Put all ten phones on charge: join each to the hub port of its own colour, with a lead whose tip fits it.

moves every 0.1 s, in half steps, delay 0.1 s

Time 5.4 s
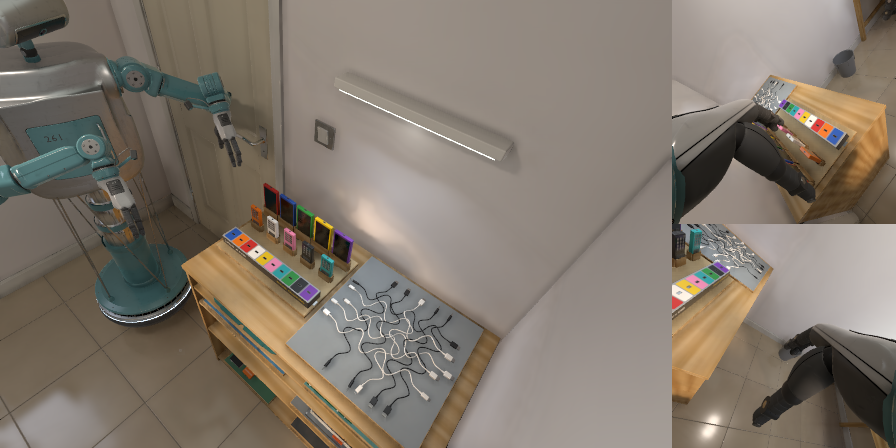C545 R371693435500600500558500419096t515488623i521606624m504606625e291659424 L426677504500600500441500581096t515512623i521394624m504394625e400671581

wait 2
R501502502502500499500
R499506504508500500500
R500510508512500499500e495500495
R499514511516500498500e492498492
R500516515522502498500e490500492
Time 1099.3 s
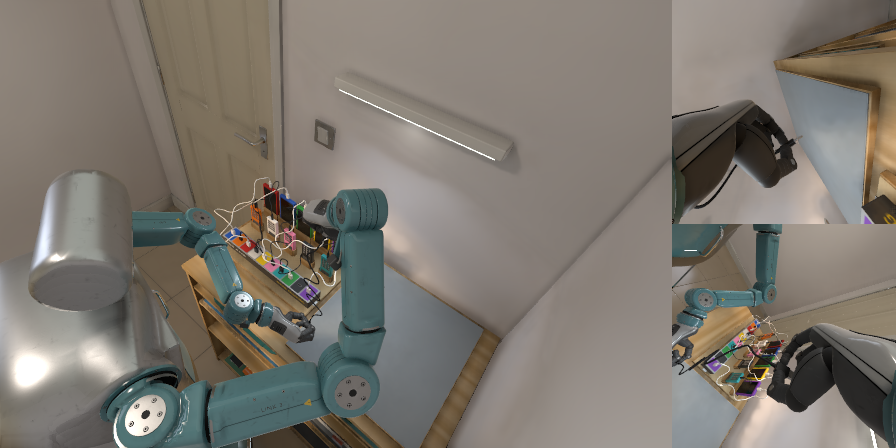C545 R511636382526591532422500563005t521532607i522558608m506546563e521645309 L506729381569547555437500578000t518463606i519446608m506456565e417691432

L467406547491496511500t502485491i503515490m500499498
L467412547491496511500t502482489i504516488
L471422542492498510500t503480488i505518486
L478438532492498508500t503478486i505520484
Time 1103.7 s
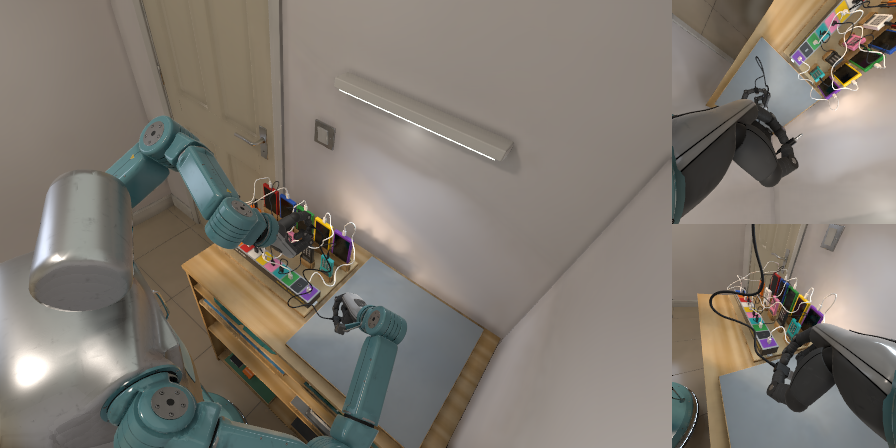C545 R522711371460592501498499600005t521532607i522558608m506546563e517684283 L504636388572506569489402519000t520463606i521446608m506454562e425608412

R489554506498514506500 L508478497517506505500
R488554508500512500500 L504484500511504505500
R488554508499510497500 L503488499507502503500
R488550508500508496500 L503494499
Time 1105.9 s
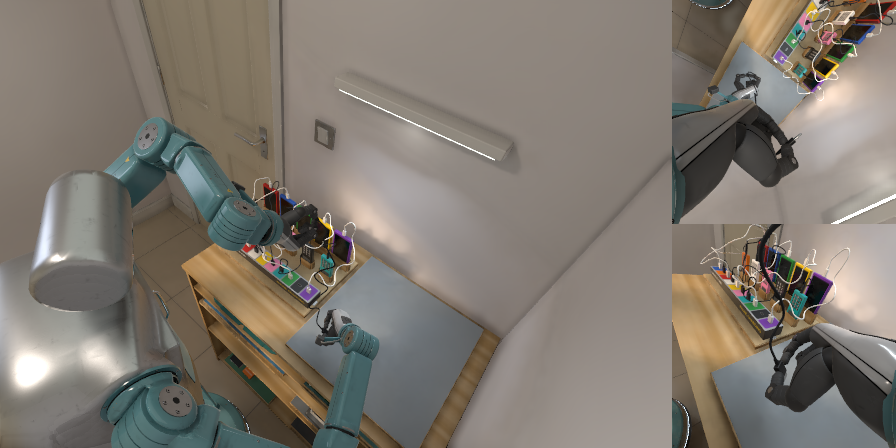C545 R517736375461592506515500599009t521529607i522561608m506546563e512693280 L506630388575500566495400505000t519463606i519446608m506455563e425606407

Rt497497499i497506499
Ri496502499m500500506
Rt498501499m500500505
Rm500499505
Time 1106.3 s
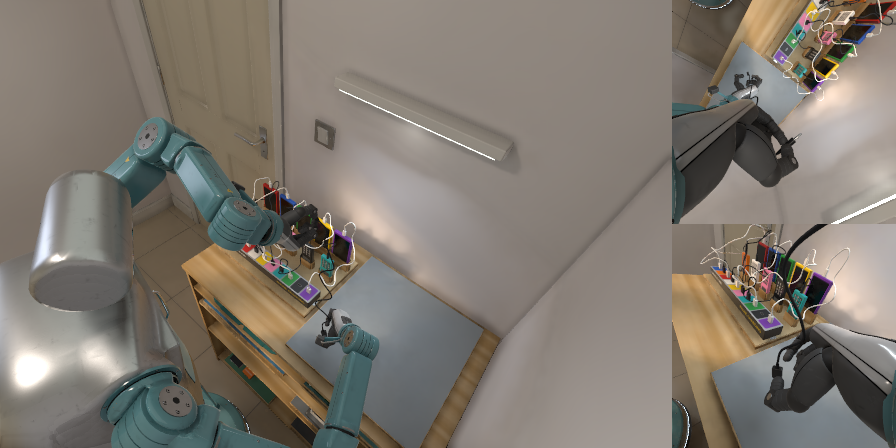C545 R517736375461592506515500599017t518524606i518569608m506544570e512693280 L506630388575500566495400505000t519463606i519446608m506455563e425606407

R501498498
R504496495
R509492489 Lt500490495
R517486481499500497500
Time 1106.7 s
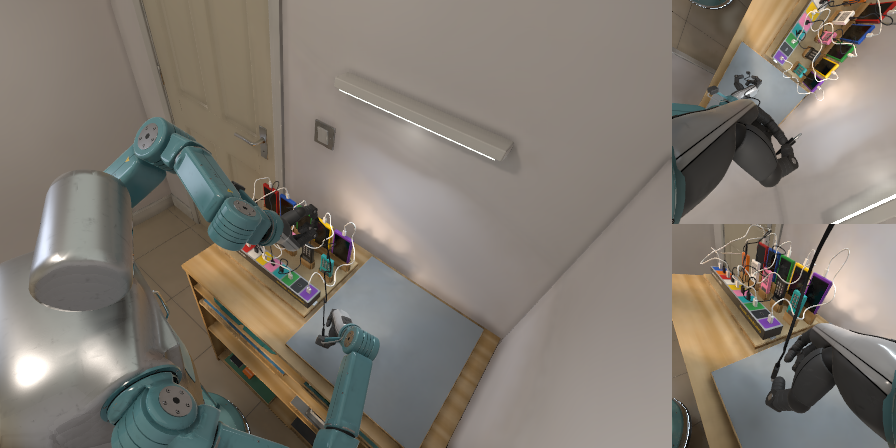C545 R517735375461592505515500599016t517525606i517569608m506543574e512693280 L506631388575500566495400505000t519463606i519446608m506455563e425606407

R517482475500498494500
R511484474502492486500
R504486476500488478500
R498488480501486472500
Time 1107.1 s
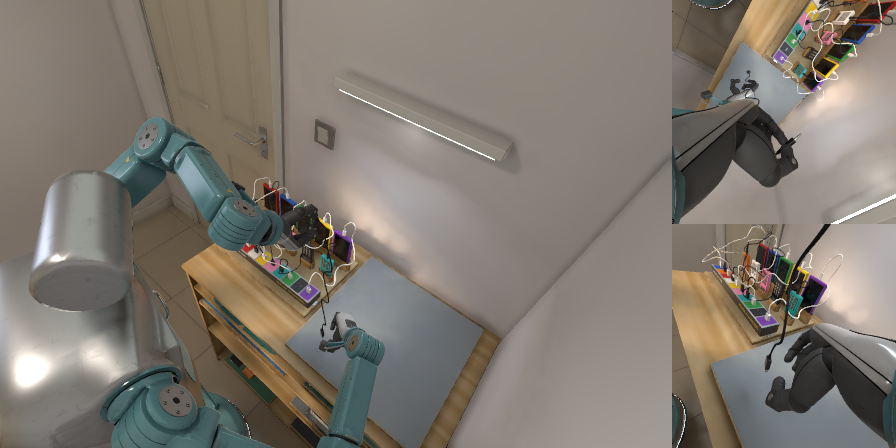C545 R520732370466594505513499599016t517525606i517569608m506543574e512691276 L506631388575500566495400505000t519463606i519446608m506455563e425606407

R493490480502486468500
R489490480503484467500
R489490480503484467500
R489492480503484467500
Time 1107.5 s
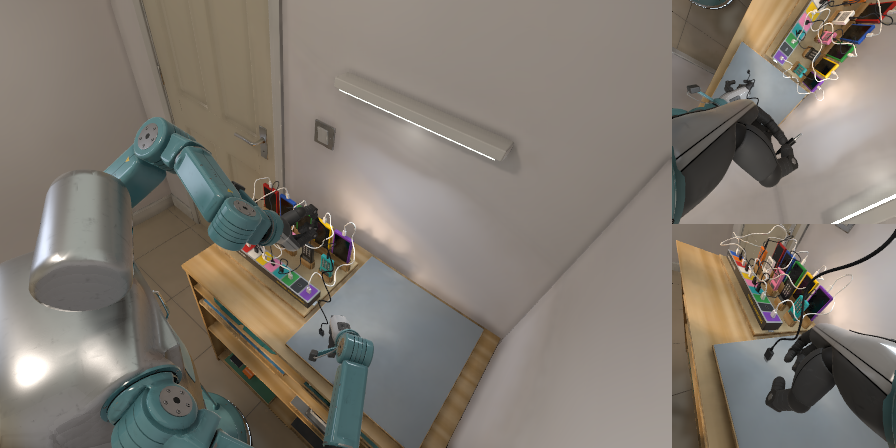C545 R520729365491599504500496600016t517525606i517569608m506543574e512687268 L506630388575500566495400505000t519463606i519446608m506455563e425606407

R491492481503484467500
R491492479501484466500
R491492479501484468500
R490492478502484468500
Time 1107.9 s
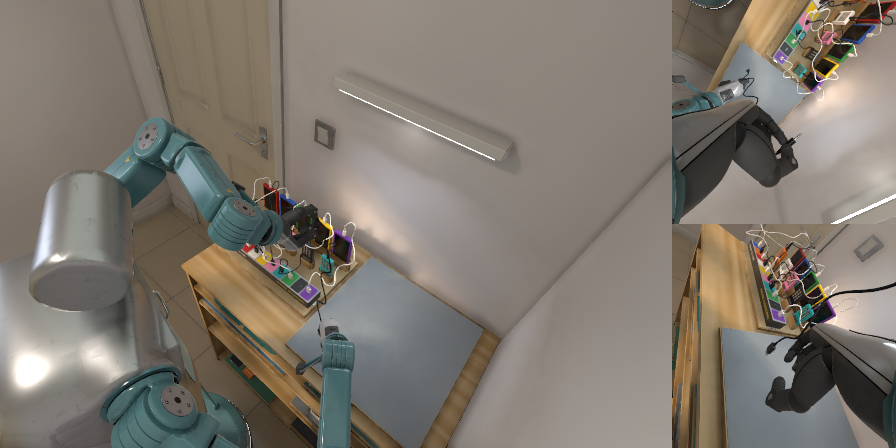C545 R519728361513599506489495599016t517525606i517569608m506543574e511685264 L506631388575500566495400505000t519463606i519446608m506455563e425606407

R490494478503486467500
R489494480503486467500
R489494485503486467500
R484498491508486466500
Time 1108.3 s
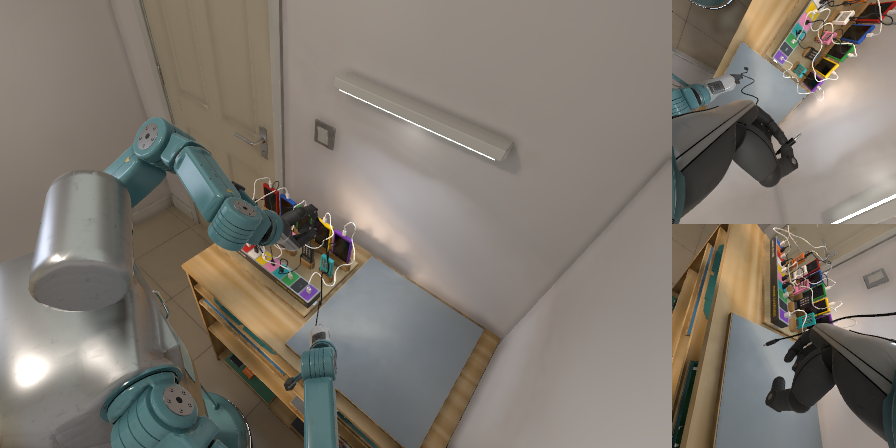C545 R518726357536593510477498597016t517525606i517569608m506543574e509682257 L506630388575500566495400505000t519463606i519446608m506455563e425606407

R480500496511488468500
R476502501513488469500
R474502504516488468500
R475502507516490468500
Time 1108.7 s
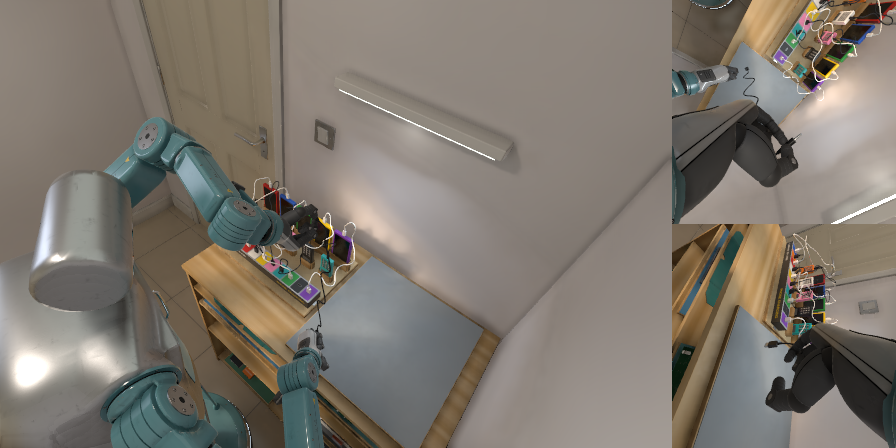C545 R514726357557579523466497594016t517525606i517569608m506543574e505684252 L506630388575500566495400505000t519463606i519446608m506455563e425606407

R476502505516490468500 Lt500491496
R476502505516490468500
R476504505516490468500e473524487
R478504506516490468500
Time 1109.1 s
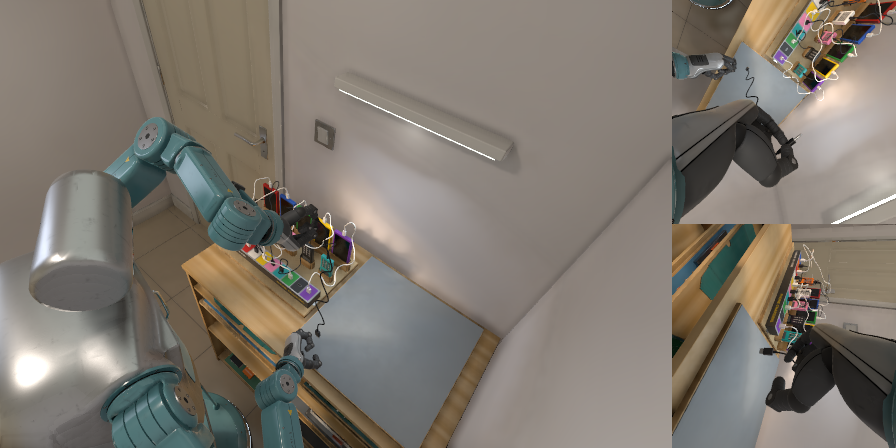C545 R510725358570562534459496591016t517525606i517569608m506543574e501688250 L506631388575500566495400505000t519463606i519446608m506455563e425606407

R478504506516488468500
R476504505516488468500
R476504505517490466500
R478504506517490466500
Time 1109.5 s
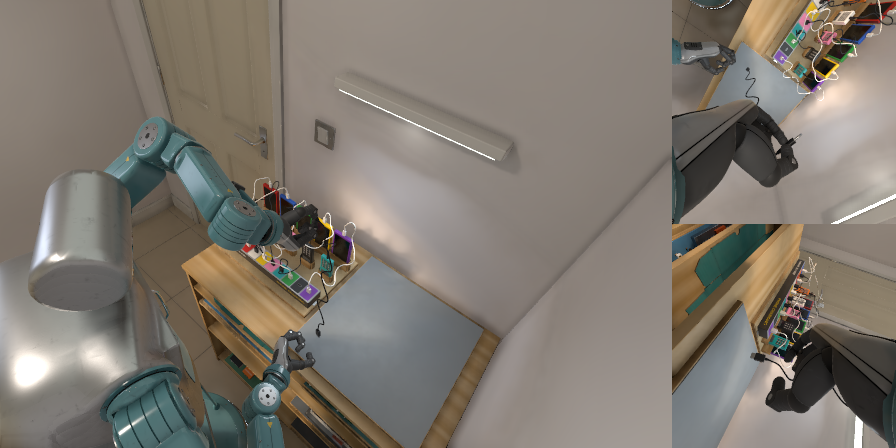C545 R505726360579540547451496587016t517525606i517569608m506543574e494694247 L506631388575500566495400505000t519463606i519446608m506455563e425606407

R480504507516490468500
R480502507515490469500
R481502505514490471500
R488502504511494479500
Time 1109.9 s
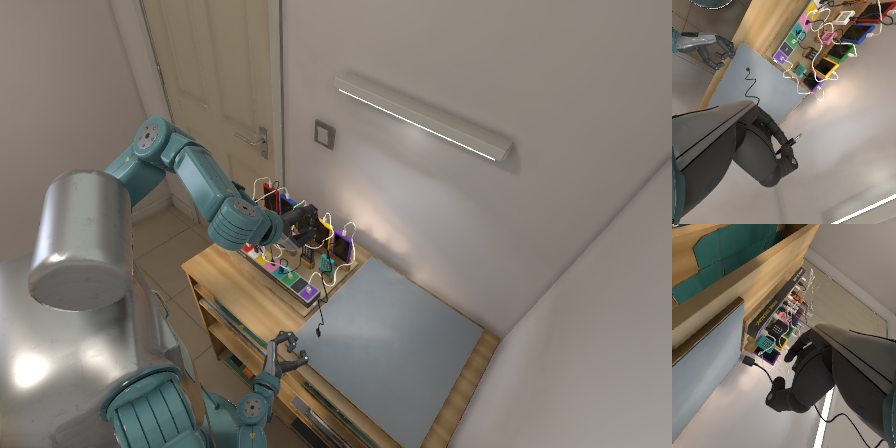C545 R500725362582512557443499582016t517525606i517569608m506543574e480703244 L506631388575500566495400505000t519463606i519446608m506455563e425606407

R492502503505496487500
hold
R500500500
hold
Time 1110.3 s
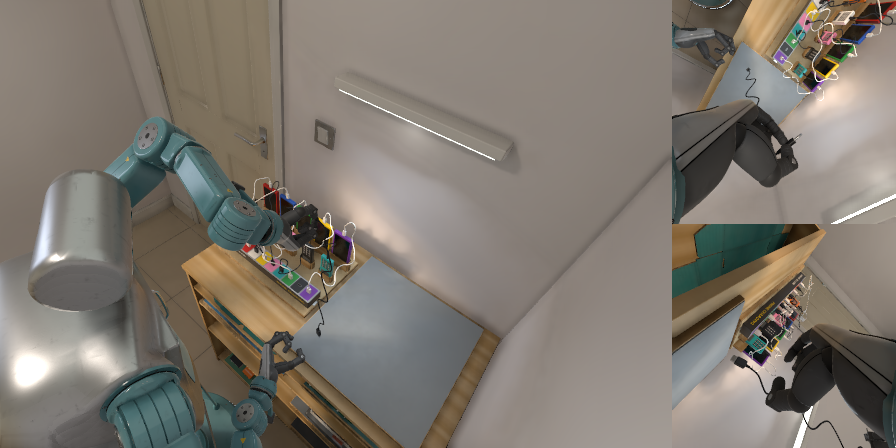C545 R498725362581504559441500581016t517525606i517569608m506543574e478704244 L506630388575500566495400505000t519463606i519446608m506455563e425606407

hold
hold
Rt500499501i499501502
Rt501494509i498508511 Lt499491496i503511491
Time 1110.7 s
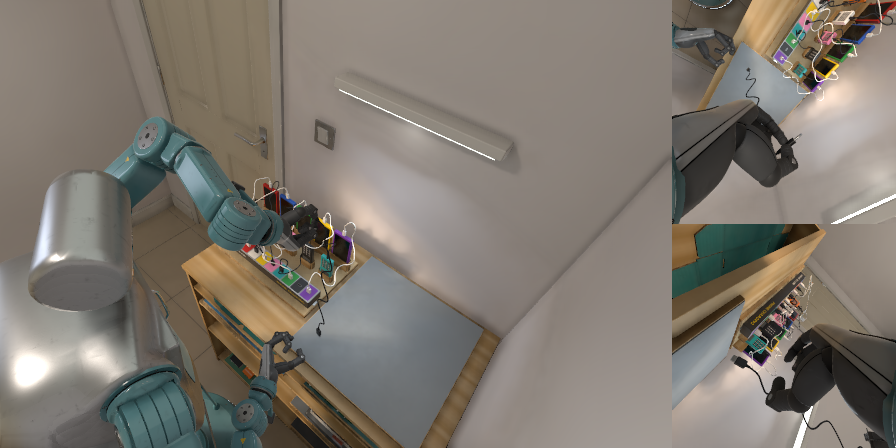C545 R498726362581504559441500581016t517525606i517569608m506543574e478704244 L506630388575500566495400505000t519463606i519446608m506455563e425606407

Rt501482517i498522517
Rt501471516i499529513
Rt498471507i500523505
Rt498482500i501514499
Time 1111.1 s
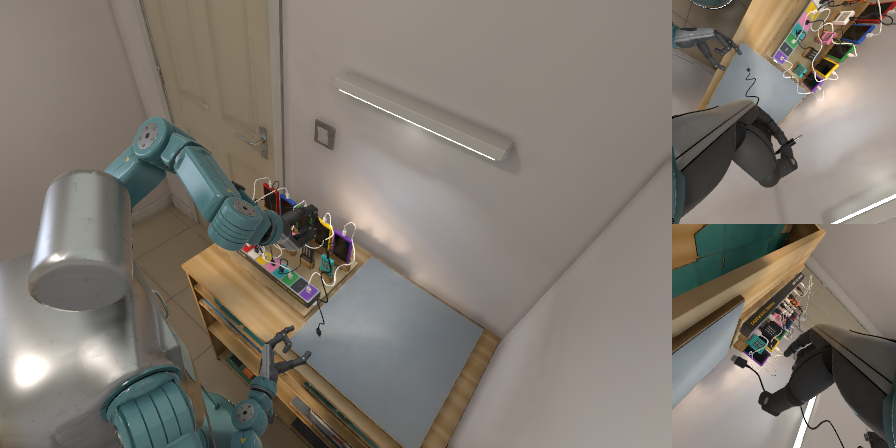C545 R498725362581504559441500581060t518497625i515600625m506543574e478704244 L506631388575500566495400505000t518463606i519446608m506455563e425606407

Rt498491498
hold
hold
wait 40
R502502501498500504500t500510501i500496501 L500504500
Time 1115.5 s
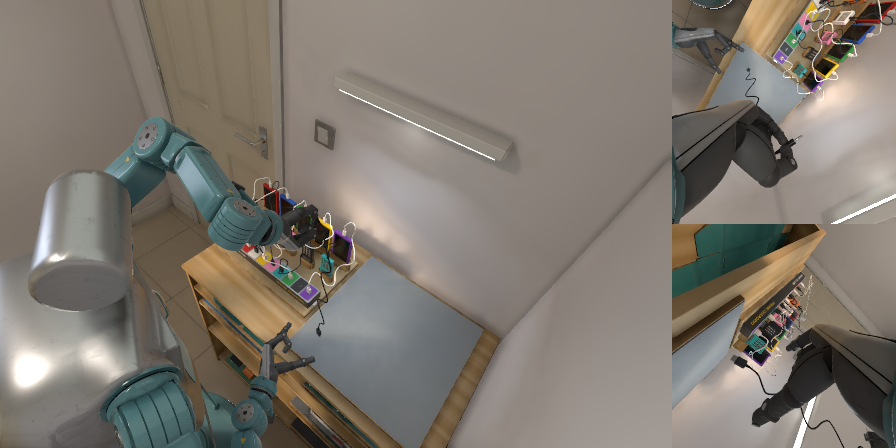C545 R498725362581504559441500581072t516488623i516605624m506543574e478704244 L506630388575500566495400505000t518463606i519446608m506455563e425606407

R504502502495498507500t500516502i500491502 L497510501
R505504504490498513500t500516501i500489501 L495518502
R507506505485498520500t499513500i499487500 L492524503
R508508506479496524500t500512500i500489500 L491528501
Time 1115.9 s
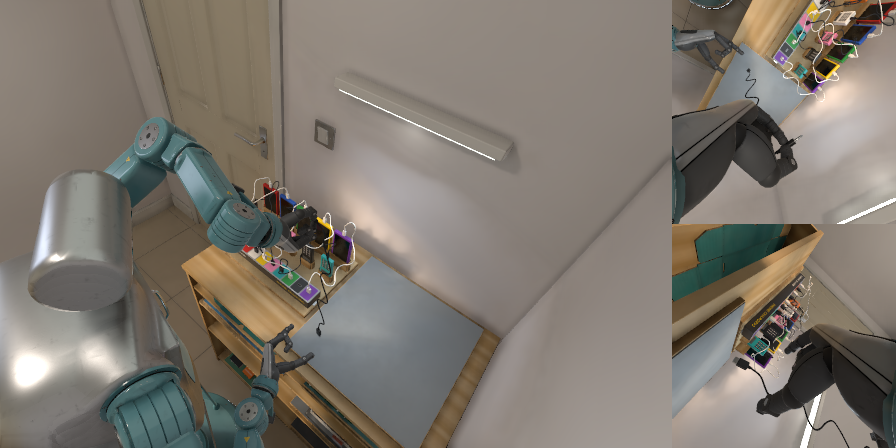C545 R499727363580512559440500580050t516504625i516594626m506543574e484701245 L505633388575500566495400505000t518463606i519446608m506455563e425607408

R510512506475496529500t500506500i500489500 L493528501
R513512505476496531500t500505500i500495500 L496524500
R513512505476496531500t500503500i500496500 L497516501
R512512507474496530500i500497500 L498512499
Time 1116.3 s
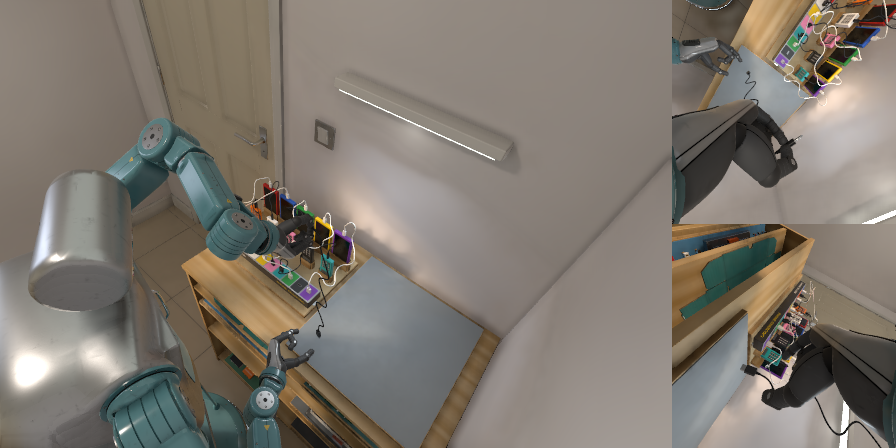C545 R501729364574534558438501579036t515512624i515583626m506543574e495695248 L504638388575500566495400505000t518463606i519446608m506455563e426608409

R512512507474496530500t501514498i501484498m500500498 L500510500
R514512508475496533500t500501500i500497500m500500501 L500510500
R514512508476496531500i500502500m500500501 L500510500
R512512507478498527500t499494501 L500510500
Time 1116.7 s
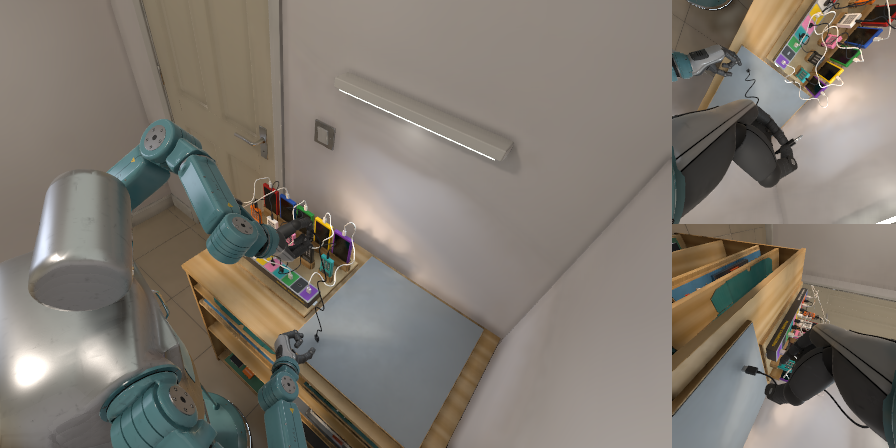C545 R503733365562559551436501577023t516521624i516573625m506543573e505686255 L504640388575500566495400505000t518463606i519446608m506455563e426609410

R510510506481498525500 L500508500
R507506505488498519500 L500506500
R503502503493498512500 L500504500
R501502503
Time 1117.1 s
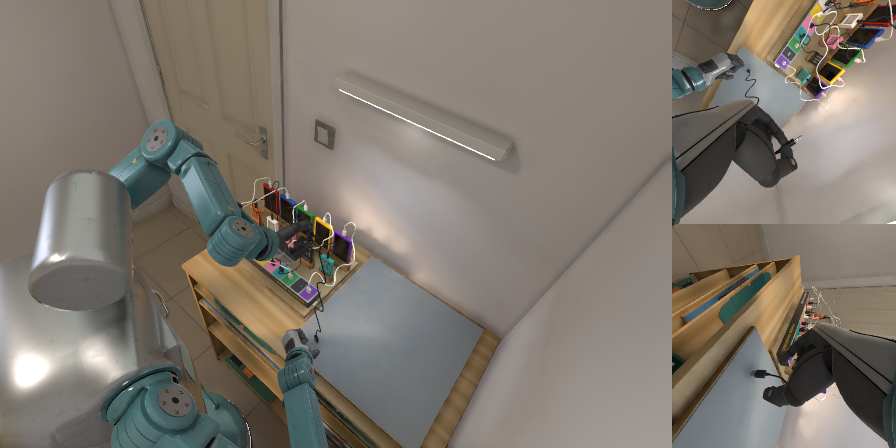C545 R505735366549576543434500575031t515515625i515579625m506543574e512680260 L504642388575500566495400505000t518463606i519446608m506455563e427609410

hold
R500500500499500502500
hold
hold
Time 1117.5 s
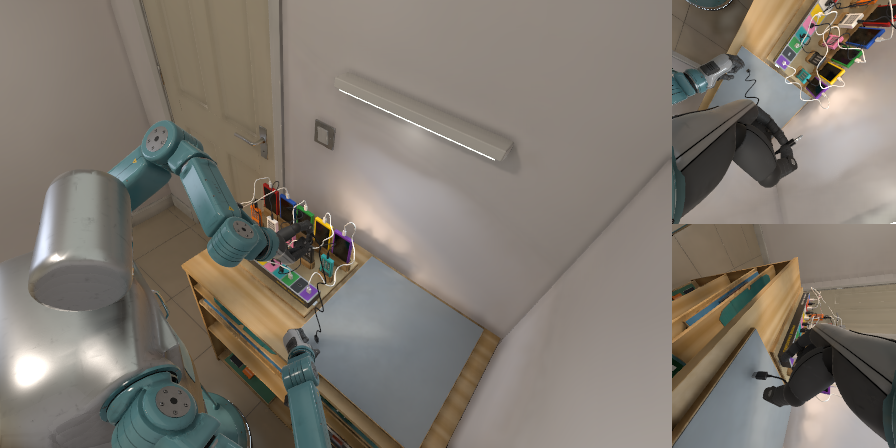C545 R505735366547577542434500575031t515515625i515579625m506543574e512680261 L504643388575500566495400505000t518463606i519446608m506455563e427609410

hold
hold
R499506502500500496500t500505500i500498500
R500512506502502490500t500507500i500495500
R499520513503502482500t500507500
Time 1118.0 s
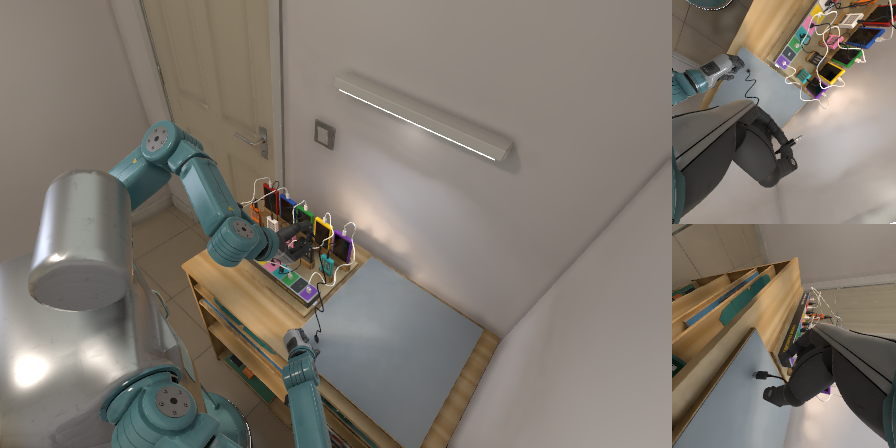C545 R505736366548577542434500575030t515516625i515579625m506543574e512680261 L504642388575500566495400505000t518463606i519446608m506455563e427609410

R500526520506504474500t500505500i500496500
R500532522509504469500i500496500
R500534522509504467500i500496500
R501532522509504469500t500509498i500492499m500500499
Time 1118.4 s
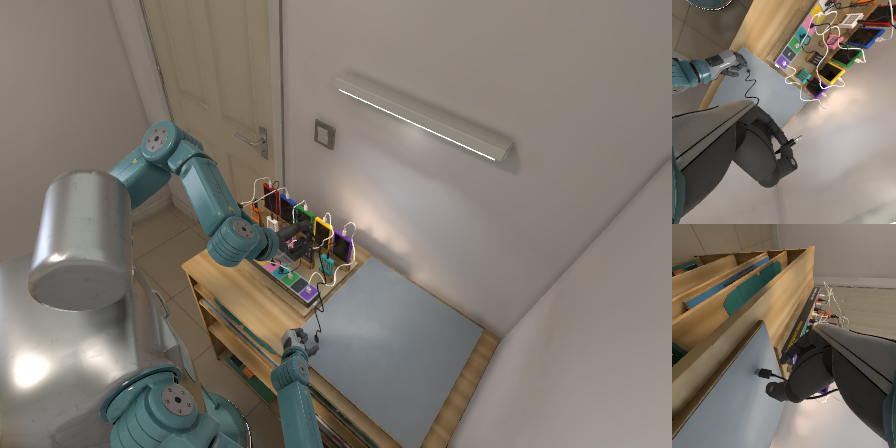C545 R506741370561566544436508577020t515523625i516573625m506543574e508690264 L504642388575500566495400505000t518463606i519446608m506455563e427609410

R505530524507504473500t500501500i500499500m499500500
R510522522504502480500i499500500
R514516519503500488500
R512508512t500498500
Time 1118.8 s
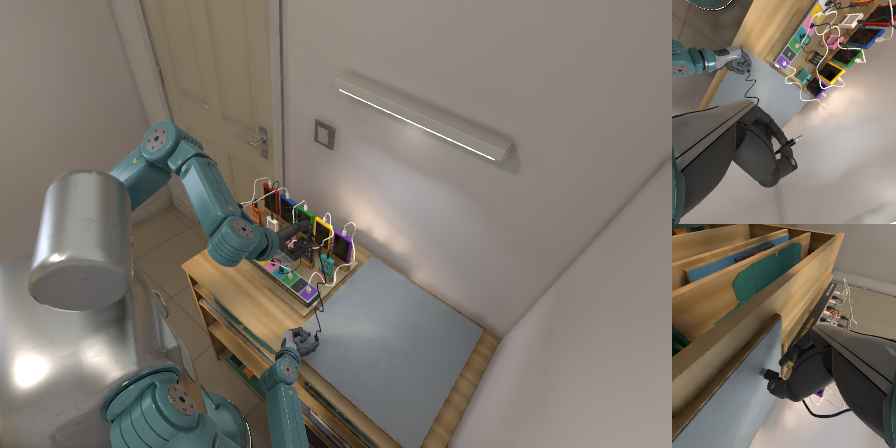C545 R507747375574551545441517579016t515526624i515569625m506543574e502700267 L504642388575500566495400505000t518463606i519446608m506455563e427609410

R508504508m501500500
R505500504
hold
hold
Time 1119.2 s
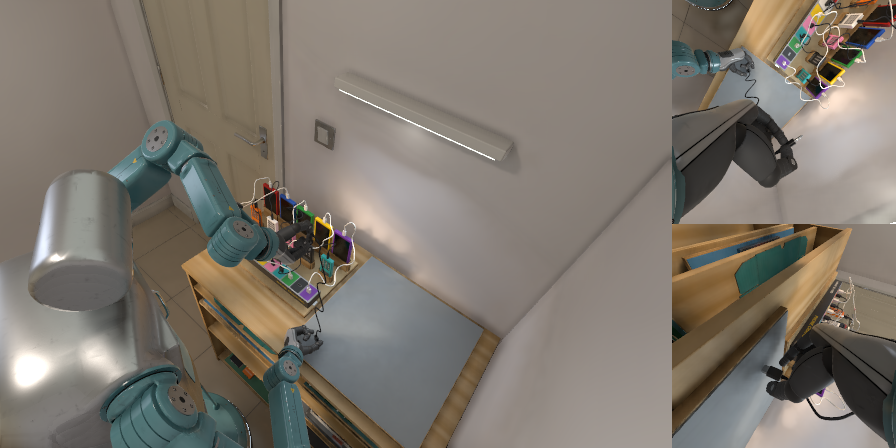C545 R509748377575549546441517579018t515524624i515570625m506543574e502701269 L504642388575500566495400505000t518463606i519446608m506455563e427609410

Rt500503500i500498500
Rt500505500i500496500
Rt500505500i500496500
Rt500505500i500496500
Rt500504500i500496500
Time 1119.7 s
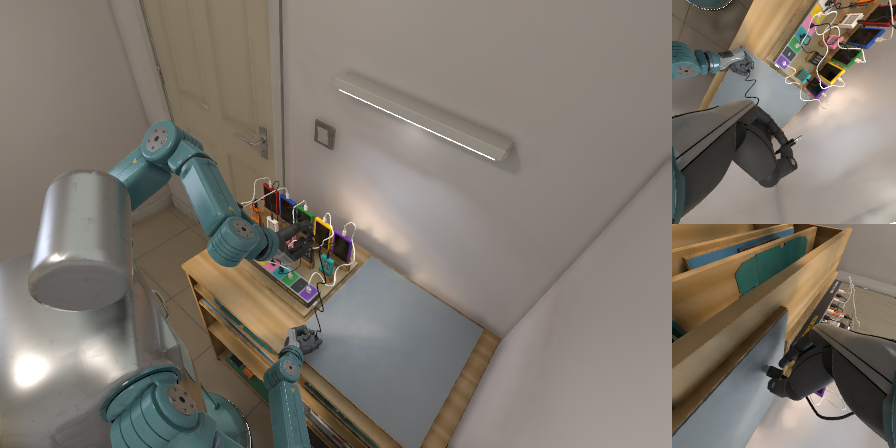C545 R509748377574549546441517579011t515529624i515566625m507543574e502701269 L504642388575500566495400505000t518463606i519446608m506455563e427609410

Rt500504500i500496500
Rt500504500i501495500
Rt500504500i501495500
Rt500499500i500497500
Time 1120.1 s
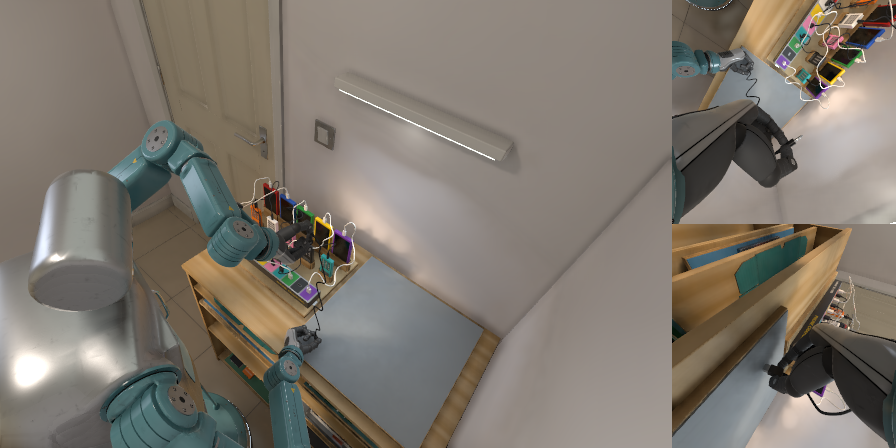C545 R509748377574549546441517579005t515533625i516562626m507543574e502701269 L504642388575500566495400505000t518463606i519446608m506455563e427609410

Rt500503499i500497499
Rt501508497i501494497m500500497
Rt501512496i501491497
Rm500500497
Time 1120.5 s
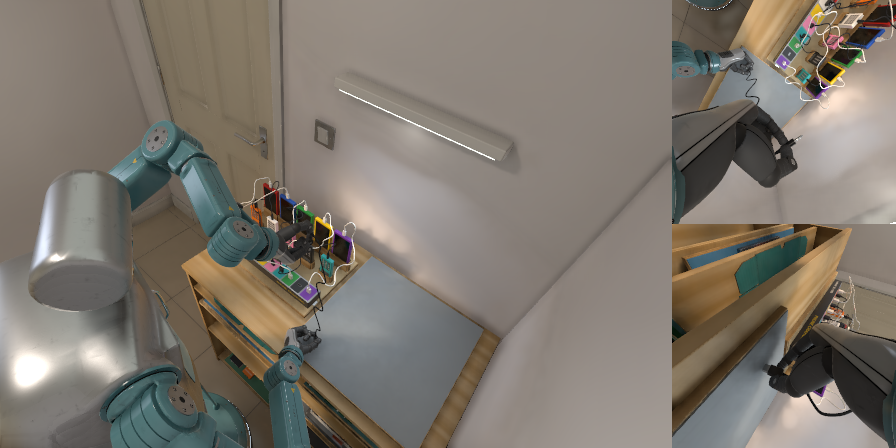C545 R510748377574549546441517579003t515534624i516560625m507543573e502701269 L504642388575500566495400505000t518463606i519446608m506455563e427609410

Rm500500497
Rt501508498m500500497
Rm500500497
hold
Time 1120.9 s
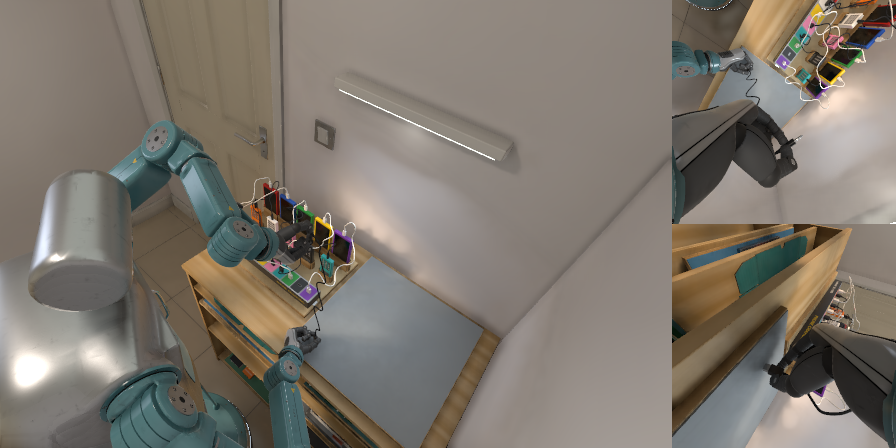C545 R509748377574549546441517579003t516534624i515561625m507544569e502701269 L504642388575500566495400505000t518463606i519446608m506455563e427609410

Rt501512496i502489496m500500497
Rt502520492i504481492m500500497
Rt502524490i504477490m500500497
Rt502524490m500501497
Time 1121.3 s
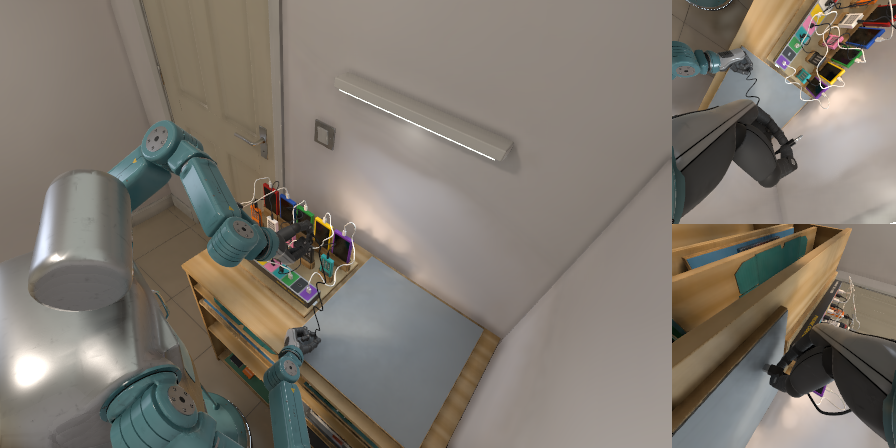C545 R509747377574549546441517579002t516535624i518560625m507544566e502701269 L504642388575500566495400505000t518463606i519446608m506455563e427609410

Rt503523491i500476490
R498494499502500501500t507522491i496477489
R496484498504500502500t511521492
R492470499507498503500
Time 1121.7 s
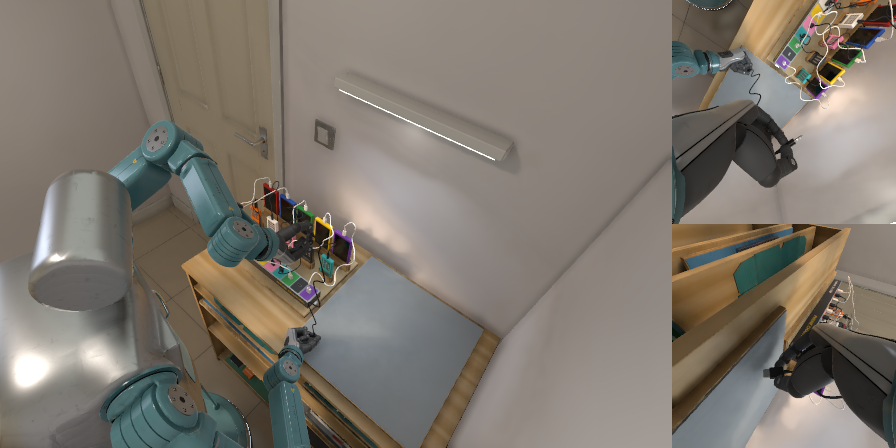C545 R509747377574549546441516579001t510536623i517559625m507545563e502701268 L504642388575500566495400505000t518463606i519446608m506455563e427609410

R487456499512496507500t510524490i504478490
R489440500514494508500
R495428502514492508500
R507422505510488508500t500525490
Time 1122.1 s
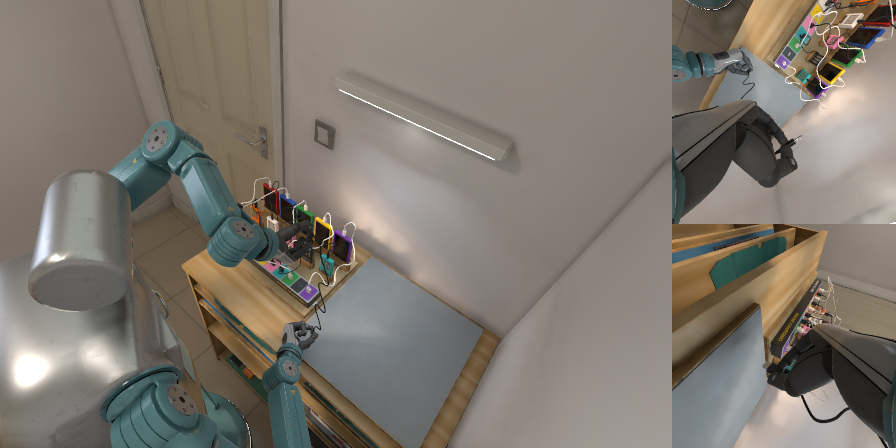C545 R507736377570548552437507578002t520535624i516559625m507545563e503698265 L504642388575500566495400505000t518463606i519446608m506455563e427609410

R519418506505486509500
R534414508499482508500
R541414511495480507500
R542422509495484507500
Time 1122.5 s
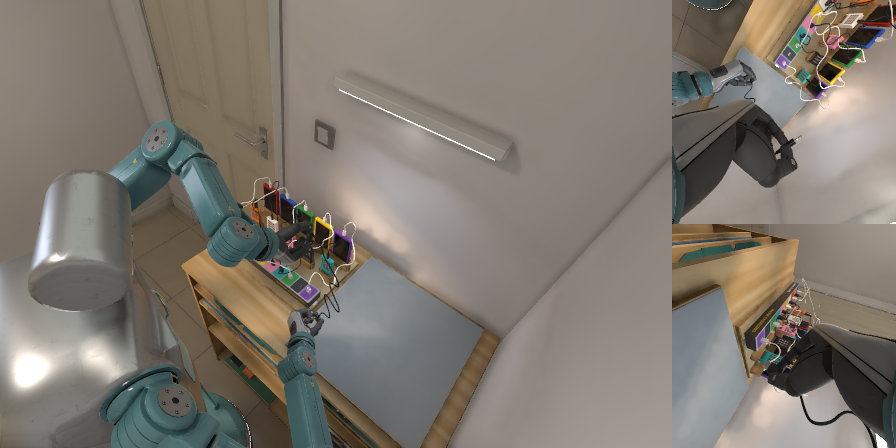C545 R511718379561551561429501570002t519535624i516559625m507545563e512684264 L504642388575500566495400505000t518463606i519446608m506455563e427609410

R536436508496486505500
R526454506497490503500
R516470504498494504500t499524490i504477490e510454506
R506484502
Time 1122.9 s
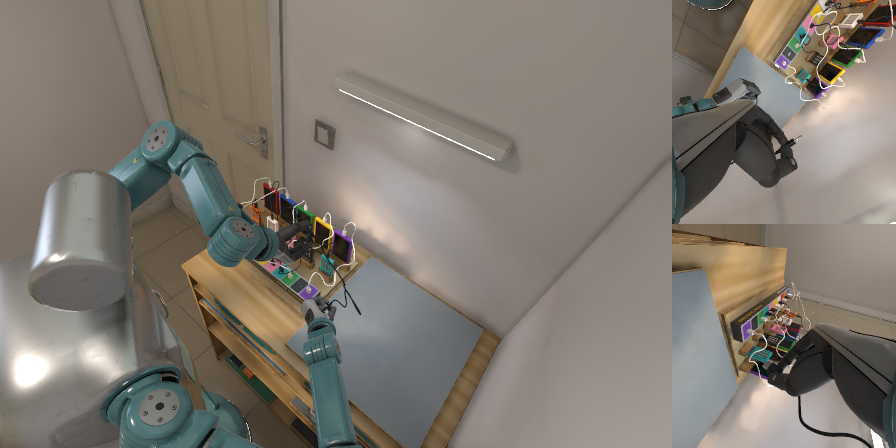C545 R518706380554554565423501563002t519535624i516559625m507545563e518666265 L504642388575500566495400505000t518463606i519446608m506455563e427609410

hold
R500500500
hold
Rt507523491i500476489
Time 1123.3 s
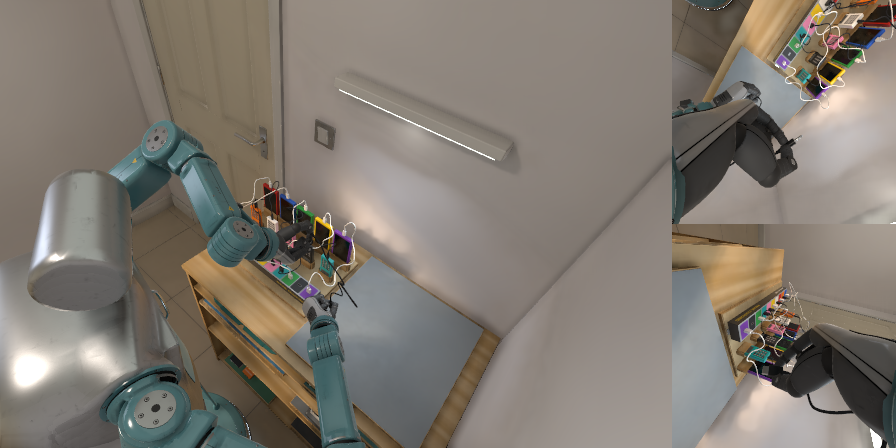C545 R518705381553555565422500563001t512536623i520559625m507545563e518663265 L504643388575500566495400505000t518463606i519446608m506455563e427609410

hold
hold
Rt508524490i503477489
hold
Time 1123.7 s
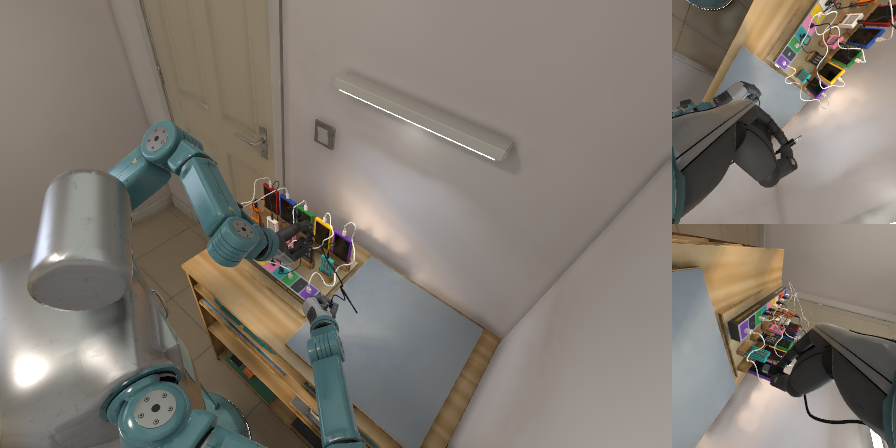C545 R518705381553555565422500563002t515535624i516559625m507545563e518663265 L504642388575500566495400505000t518463606i519446608m506455563e427609410

Ri504478490
hold
Rt500525490
Ri497477489
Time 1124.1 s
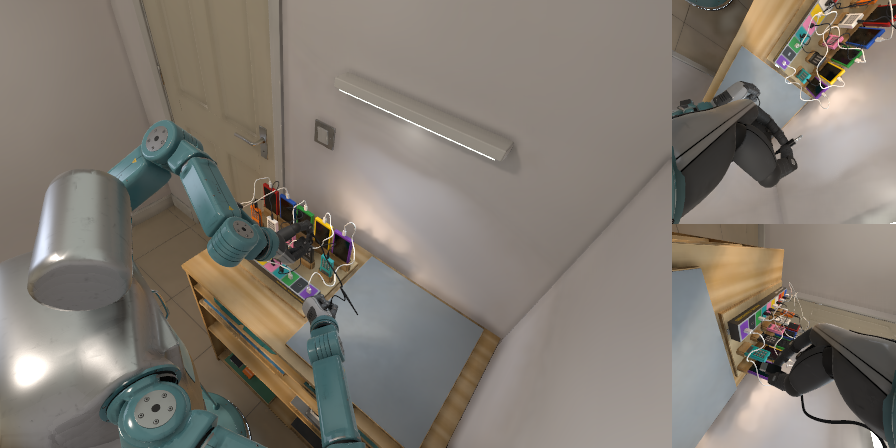C545 R518705381553555565422500563001t516535624i525558625m507545563e518663265 L504642388575500566495400505000t518463606i519446608m506455563e427609410

Rt505524490i495477489
Rt510523490i496476488
Rt511523490i499476489
hold
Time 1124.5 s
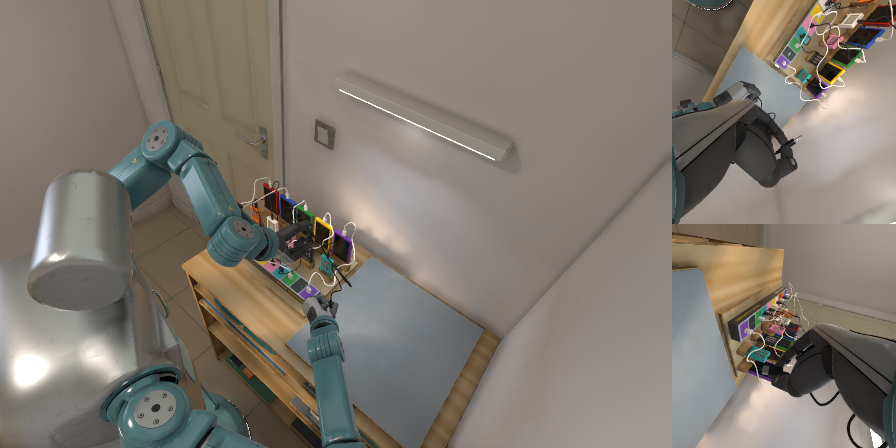C545 R518705381553555565422500563002t515535624i519559625m507545563e518663265 L504642388575500566495400505000t518463606i519446608m506455563e427609410

Ri502477490
hold
Rt502524490i504478490
Rt498523491
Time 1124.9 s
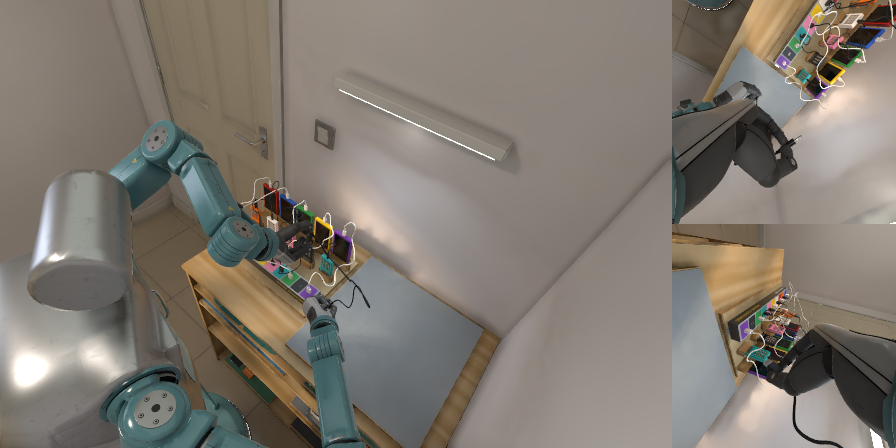C545 R518705381553555565422500563001t523536624i516559625m507545563e518663265 L504642388575500566495400505000t518463606i519446608m506455563e427609410

hold
hold
hold
Lt501492497i503512490
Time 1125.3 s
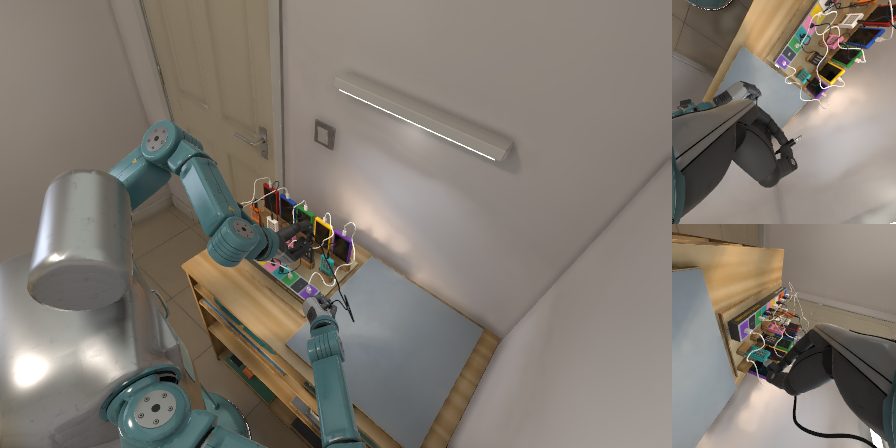C545 R518705381553555565422500563002t522535624i516559625m507545563e518663265 L504642388575500566495400505000t518463606i519446608m506455563e427609410

Rt497523490
hold
hold
Rt496520492i504479491
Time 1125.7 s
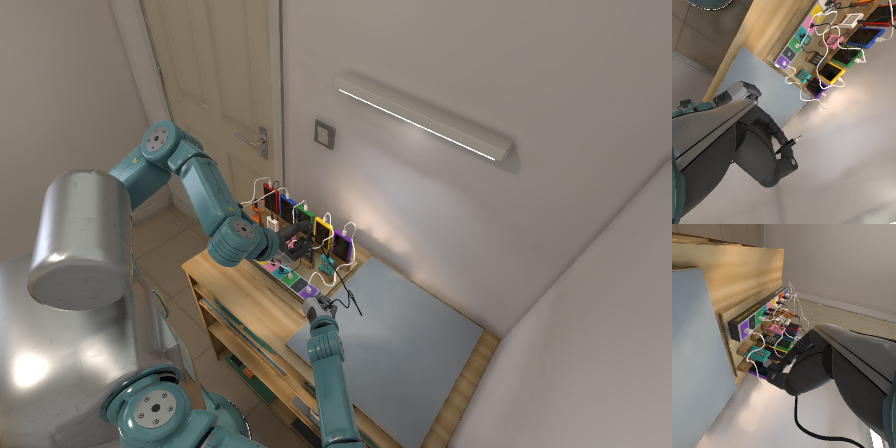C545 R518705381553555565422500563002t521536624i516560625m507545563e518663265 L504642388575500566495400505000t518464606i519446608m506455563e427609410

Rt496517494i503482493
Rt496514495i502484494
Rt499513496i502486495
Rt500512496i502487496
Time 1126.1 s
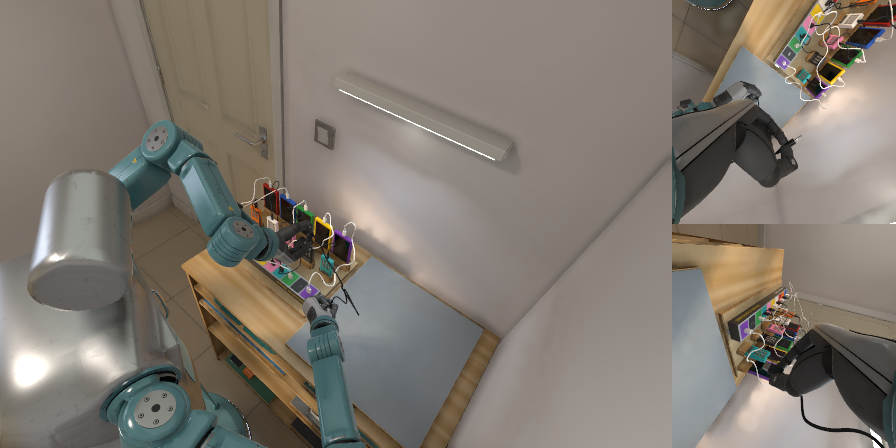C545 R518705381553555565422500563003t516535624i516560625m507545563e518663265 L504642388575500566495400505000t518464606i519446608m506455563e427609410

Rt501511496i502488496
Ri502489496
Rt501510497
Rt500510497i501490497
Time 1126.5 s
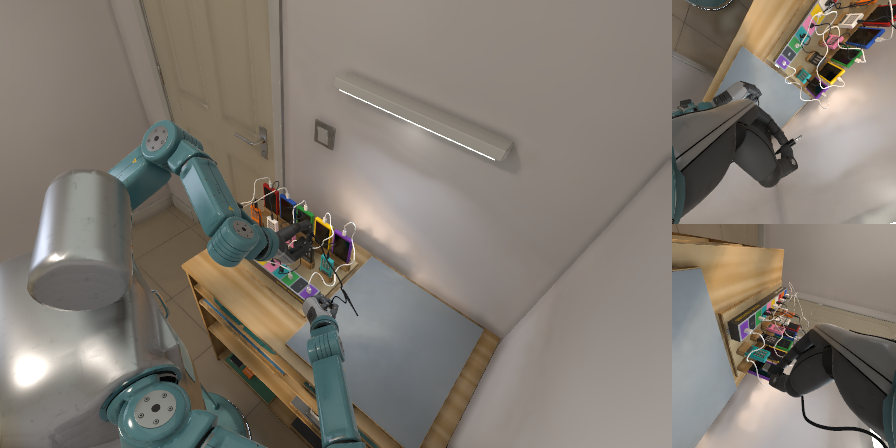C545 R518705381553555565422500563003t516534624i516560625m507545563e518663265 L504642388575500566495400505000t518464606i519446608m506455563e427609410

hold
Ri501491497 L499502502
R501498503 L500504506496500498500
R501496507 L500508511493498497500
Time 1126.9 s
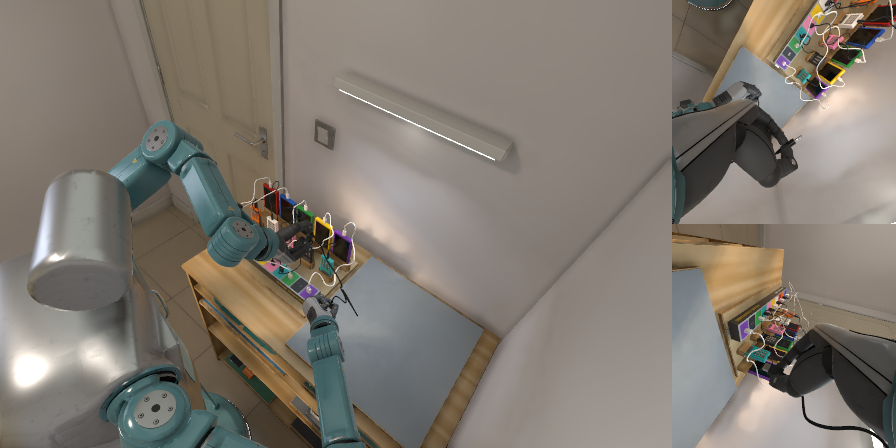C545 R518705381553555565422500563003t516534624i516560625m507545563e518663265 L504643388575500566495400505000t518464606i519446608m506455563e427609410

R501492513501500498500 L499516519486494492500
R501490518 L497524529480492490500
R502488520 L497530538475490487500
R501484524503500499500 L497534544472488484500
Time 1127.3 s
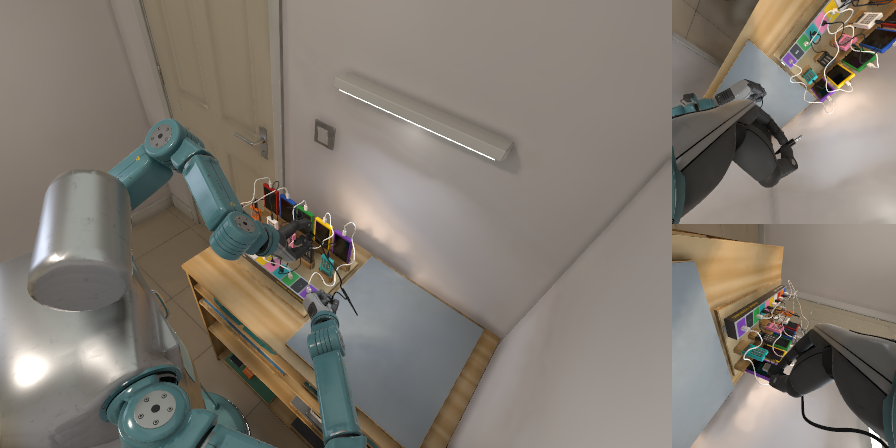C545 R519703384553554565422501563003t516534624i516560625m507545563e519663268 L503647393572503569488402516000t518464606i519446608m506455563e426612415

R500484526 L496536546470488483500
R502484527 L496536546469488485500
R502482527501500498500 L495536548469486485500e476530553
R502482527503500499500 L497536549468486482500e475532550
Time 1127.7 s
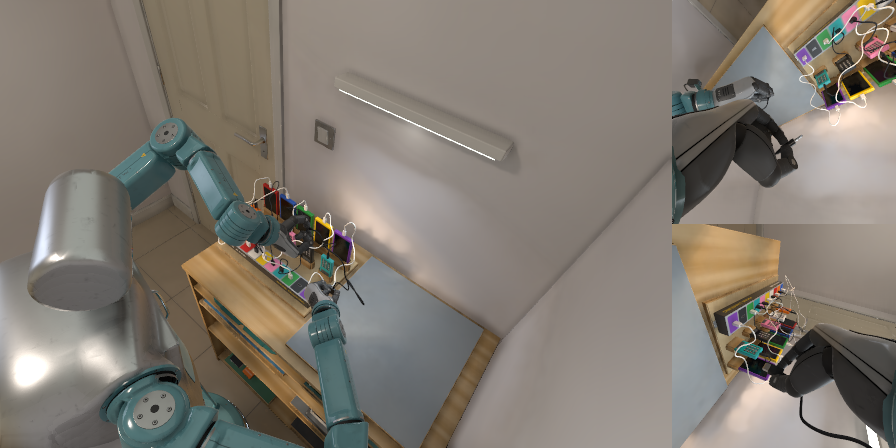C545 R519700389554553566422500563003t516534624i516560625m507545563e521663272 L502655403566511574474410536000t518464606i519446608m506455563e422618427

R502484527503500499500 L498536547468488482500e472536551
R502484527 L496536546470488483500
R502484527501500498500 L495536548469488485500
R502484527503500499500 L495536548469488485500
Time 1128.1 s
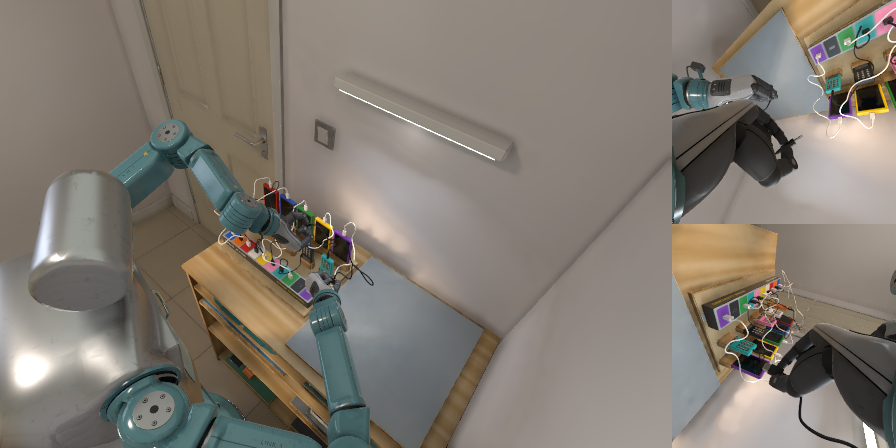C545 R519696395554552567422500563003t516534624i516560625m507545563e522663278 L501663413561520577460424552000t518464606i519446608m506455563e417625438

R502484527503500499500 L495536548468486482500
R502482527t501509497 L496536546468486482500
R503482525502500496500 L495536548470488483500
R503484525 L495536548470488483500
